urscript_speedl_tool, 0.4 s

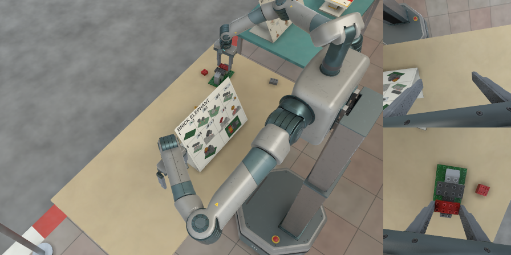R 130 1578 1456, 0 100 0, -84 0 54, 63. L -135 1398 660, 0 100 0, -63 0 -77, 128. Base. Camera 1658, -4 84 54, 100 4 0

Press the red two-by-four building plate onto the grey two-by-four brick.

speedl(in_tool([-0.001, 0.000, -0.006, 0.00, 0.00, 0.00]), a=5) # right
rq_move(150) # right
speedl(in_tool([0.001, 0.001, 0.000, 0.00, 0.00, 0.00]), a=5) # left
rq_move(0) # left
set_base([0.000, 0.000, 0.000])
